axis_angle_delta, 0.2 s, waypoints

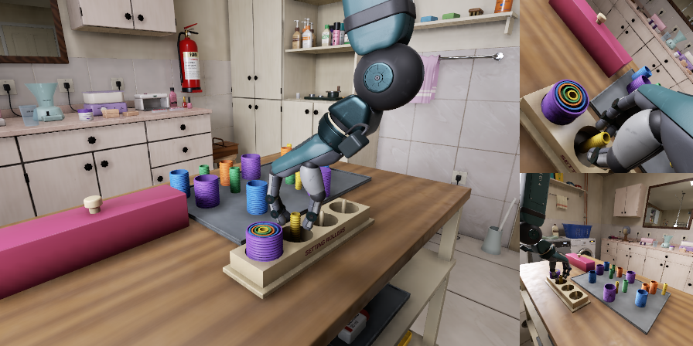R 431 92 61, 0 -3 -100, 97 25 0, 25, tips 15 27 124, 24 67 125, 6 66 126. Camera 138 417 274, 72 -62 -30, -66 -75 -2

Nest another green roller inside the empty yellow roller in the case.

position: 0.0 0.0 1.4; rotation: -0.82 -0.14 -0.56 0.1; gripper: 3.0; thumb: 0.0 -0.4 0.0; index: 0.0 0.4 0.0; middle: 0.0 0.5 0.0
